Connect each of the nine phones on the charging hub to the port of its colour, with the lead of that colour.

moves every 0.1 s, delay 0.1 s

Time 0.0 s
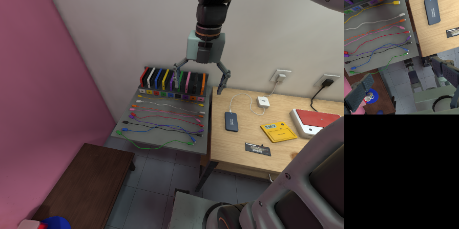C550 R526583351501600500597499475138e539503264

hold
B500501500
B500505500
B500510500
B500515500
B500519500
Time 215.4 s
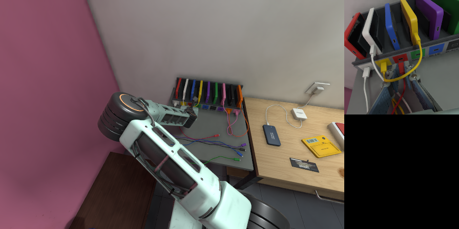C550 R532665406517559579598500479015e473565304

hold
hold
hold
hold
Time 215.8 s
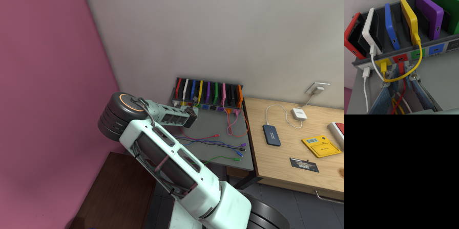C550 R532665406517559579598500479015e473565304

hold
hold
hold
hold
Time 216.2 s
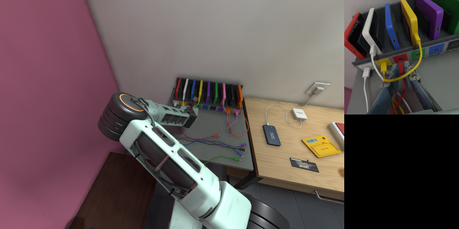C550 R532665406517559579598500479015e473565304

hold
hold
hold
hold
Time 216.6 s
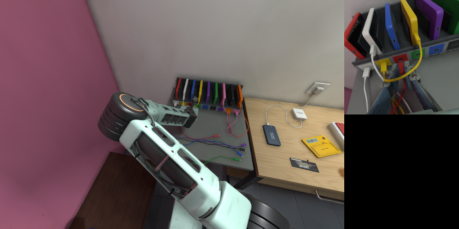C550 R532665406517559579598500479015e473565304

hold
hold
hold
R501500502
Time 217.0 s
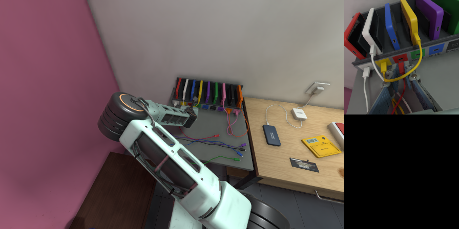C550 R532665406517559579598500479015e473565304

R501501504
R501501504
R501500504
R500499504501499500500
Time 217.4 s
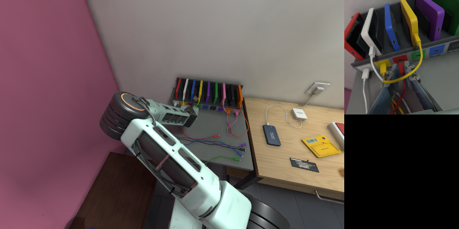C550 R533666407517559579598500479015e474565305

R500499504
R501499506501500500500
R502498509502500500500
R502498512
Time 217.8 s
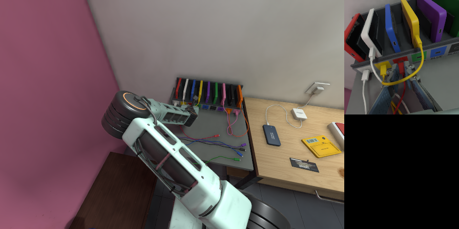C550 R533666409516558580598500480015e475566306

R503497515503500500500
R503496515e499509503
R503496517504500500500e498512503
R502497514
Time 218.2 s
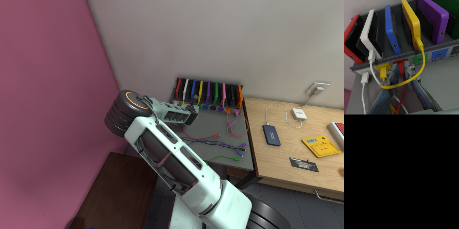C550 R533666411516558580598500480015e476567308

R501497508503500500500
R500498504501500500500
R500499501500500500500
R500500498
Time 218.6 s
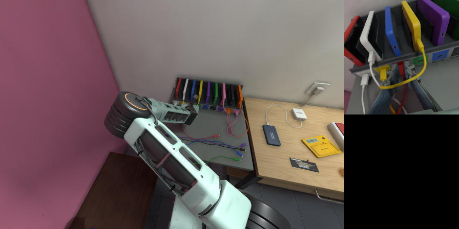C550 R533665411517558580598500480015e475567307

R499500496500500500500
R499500496499500500500
hold
hold
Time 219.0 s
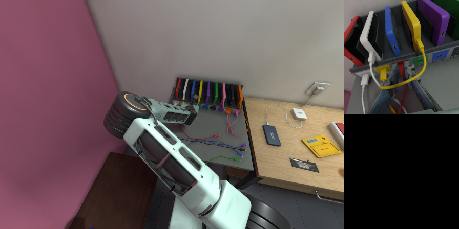C550 R533666411517558580598500480015e475567307

R500500498500500500510
R500499499500500500506
R499495494
R498490486
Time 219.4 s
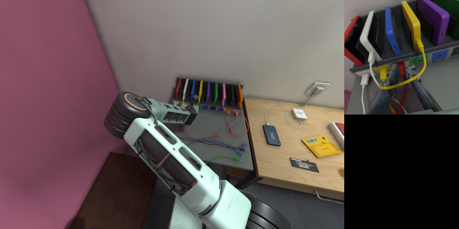C550 R533665411517557580598500480021e475566306

R496486476
R496483468e489483475
R498483461500501500500
R499484456500503500500
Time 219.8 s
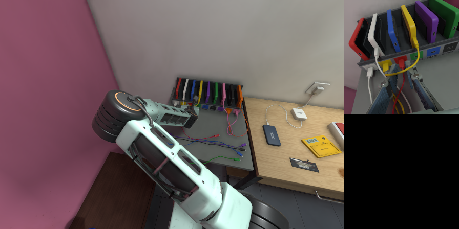C550 R532659401517558580598500480021e472561299

R503487460499509500500
R506492466499515501500
R510495472499518501500
R515496475499518501500
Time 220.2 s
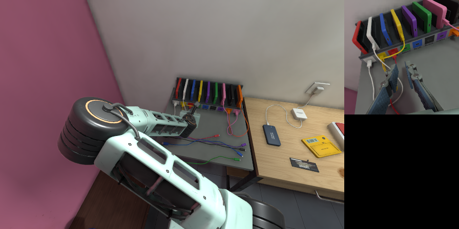C550 R533654384526558577595501468021e467553285

R519498477499518501500
R521499481499518501500
R522500483498518501500
R523500483498518501500
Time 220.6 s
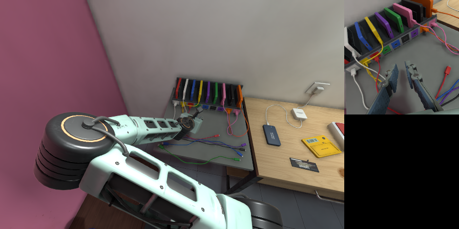C550 R542652372547560565580502440021e464553277

R524500483499518500500
R524500483499518500500
R524501484499518501500
R525502485499518501500
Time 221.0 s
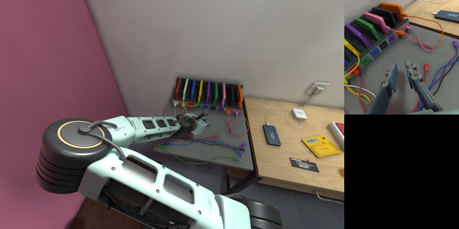C550 R551652366560562551564501423021e463556277

R523507485499518501500
R520512486499518501500e501513518
R516516490499516501500e502516520
R510519495499514501500e501520519
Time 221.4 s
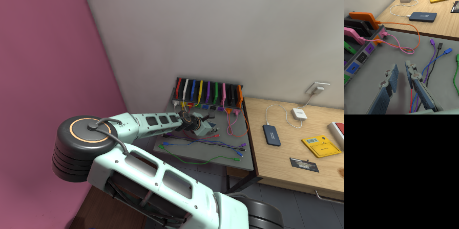C550 R561655359571563532540501408021e463561283

R504520498499511501500e500520515
R501517499499507500500e500516511
R500510499e500507505
Re501501502
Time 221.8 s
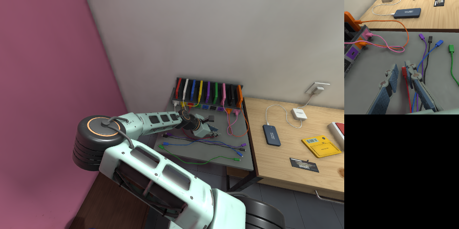C550 R564663357575564518524500403021e463569289

hold
hold
R500508500
R501516500
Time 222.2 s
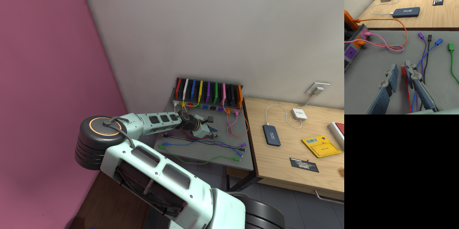C550 R564664358575564518524500403021e463570290

R501518501
R500514501
R500508500
hold
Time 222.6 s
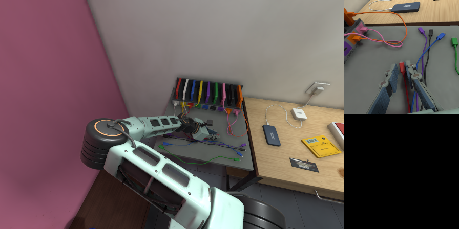C550 R564671358575564518524500403021e463575292

hold
R500503499500500501490
R500503499500500501490
R500503500500499501480
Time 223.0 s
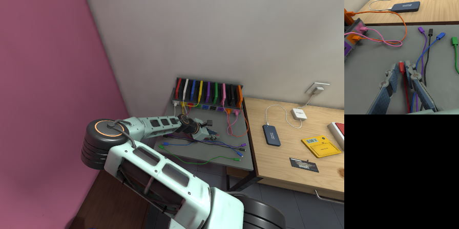C550 R564671357575564518524500403016e463575292

hold
R499502501
hold
hold
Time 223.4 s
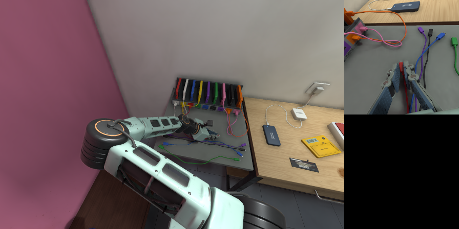C550 R564671357575564518524500403012e463575292

R499501502
R496495503500500500500
R492484505498499498500
R489476505495497495500
R488474505492496491500
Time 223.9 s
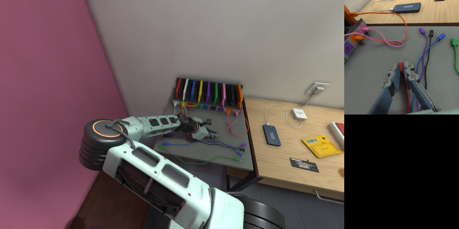C550 R562666359576563518526497403012e462573289

R486474506490495488500
R485475507488494487500
R483476508488493487500
R480478508488493487500
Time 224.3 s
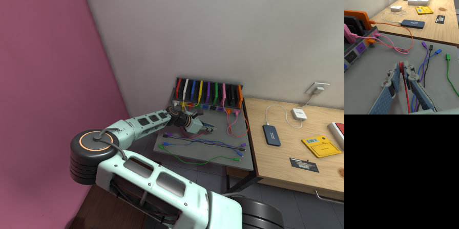C550 R556655362584552515531477408012e458577282

R477480508488494487500
R476483508488494487500
R475487509488494487500
R473489509488493487500
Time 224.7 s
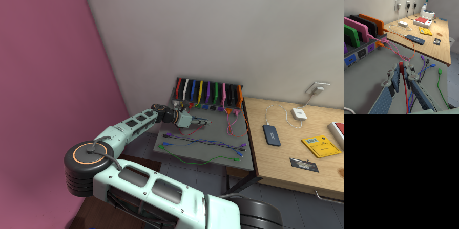C550 R547647365590540516534457416012e456580279

R472490509488493488500
R472491509488494488500
R472492510489494487500
R473492509489493487500e498518497
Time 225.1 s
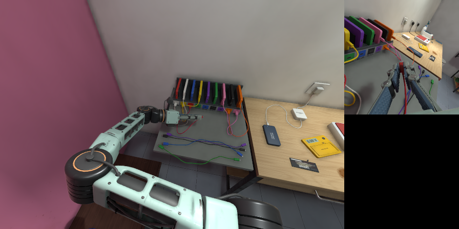C550 R533642370595524519530434431012e455588277

R473491509488493487500e498516496
R474492511488494487500
R474494514488494488500
R476496516489493488500
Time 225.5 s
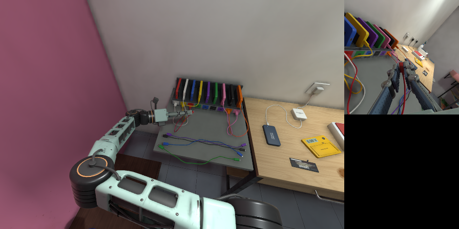C550 R522639374596510525523419446012e455593277

R478498518489493488500
R479501521488493487500
R481503524488493487500
R484505525488493487500
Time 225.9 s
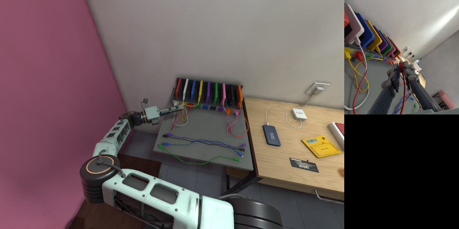C550 R512638382594498534511408463012e456599280

R486506525488493488500
R487507526488493488500
R487508527488493487500
R489509526488493487500
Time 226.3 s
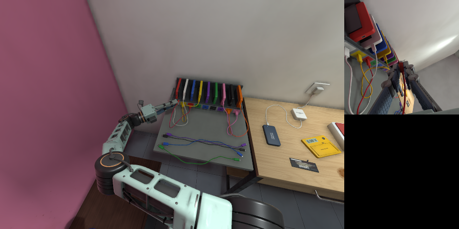C550 R505641393589487544495402481012e460607287

R491512525488493488500
R494516524488493488500
R499521521489493488500
R505524516490493489500
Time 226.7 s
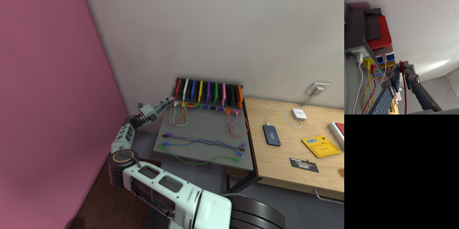C550 R501647405580479556475403500012e466617293

R507522514492495492500
R507517514496497496500
R504511511
R502505505499500500500
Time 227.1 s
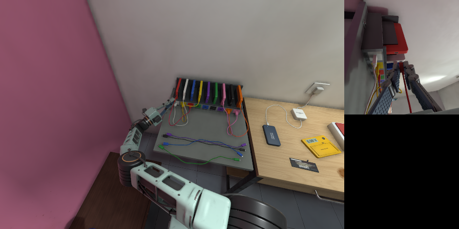C550 R504656411574477563465407507012e470624296

hold
hold
hold
R501499505
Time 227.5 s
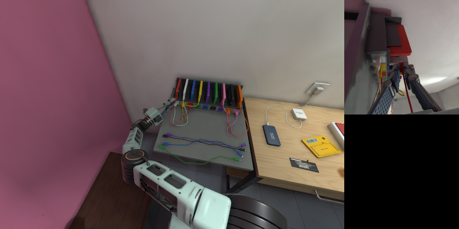C550 R504657412574478563465407508012e470624296

R502498511499500500500
R503499511
R501500508
R500501505
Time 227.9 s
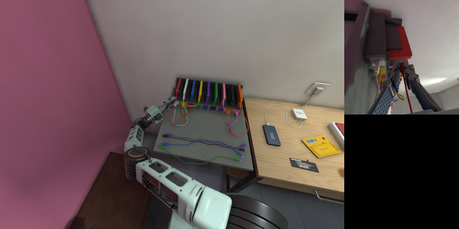C550 R505656415574478563465407509012e472624299

R500500504
R501500503
R502500504
R501500505
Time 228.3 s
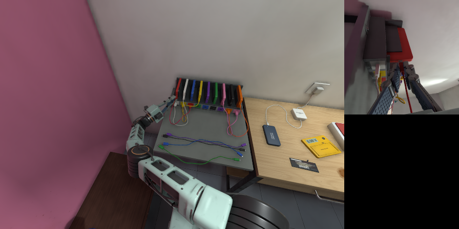C550 R505656417574478563465407509012e474624301

R501500506499499499500
R501500507
R501500507500499500500
R500500507
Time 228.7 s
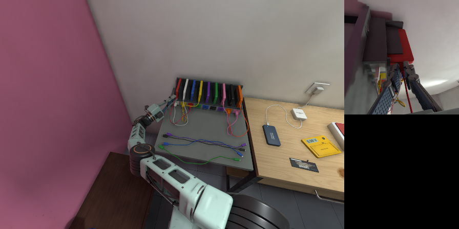C550 R505656419574478564464407509012e476625303

hold
hold
hold
Re499494502
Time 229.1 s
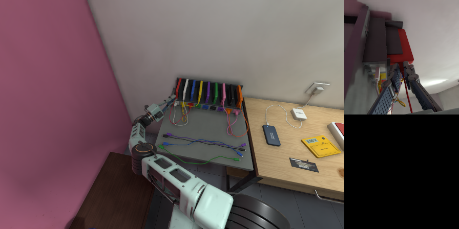C550 R505656420574478563465407509012e476625304

Re500488507
R502500507499498500500e502485510
Re503483512
Re505484513
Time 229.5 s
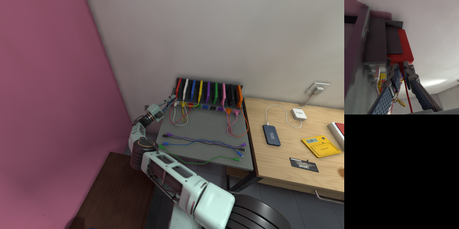C550 R505656420574477563464407509012e477620308

Re506485514
Re508485514
Re509486514
Re510487514
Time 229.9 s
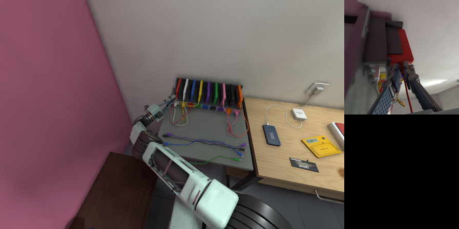C550 R505657420574478563464407509012e479617312

Re511489515
Re513490515
Re514491515
Re515491514
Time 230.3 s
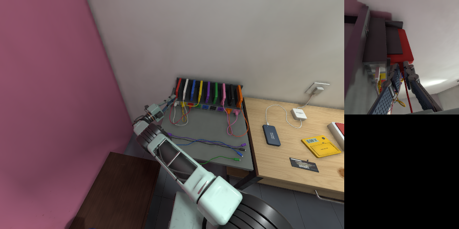C550 R505656420574478563464407509012e485612319

Re516493514
R502499507499499501511e515495513
R501499505e509497509
R501499500500500500500
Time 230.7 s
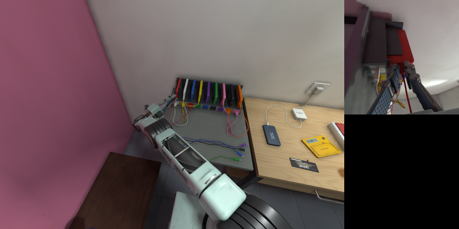C550 R506656420574478564465407509019e490612322

R499500497501500500500
R499501497
R495501492500501500500
R490502485
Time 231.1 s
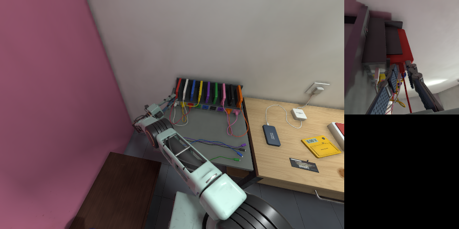C550 R504656418575478563465407509023e490612323

R487503476499499501500
R487501469498498503500
R490497470495496507500
R492494474492494511500
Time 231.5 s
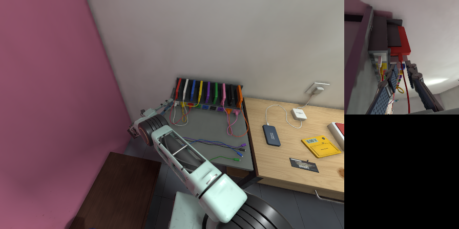C550 R500657408573482565468406510023e486604321

R494491478490494513500e507436503
R495489480490494513500e513440502
R496486482490493513500
R496485482490493514500
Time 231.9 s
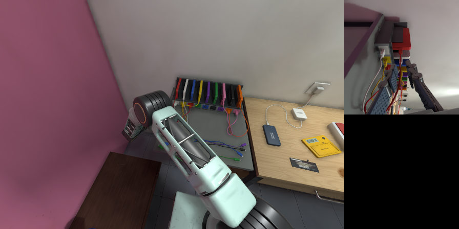C550 R497652397565509576486404523023e489570321

R498487482490493514500
R498490481490493513500
R499494480490493512500
R499497479489493513500
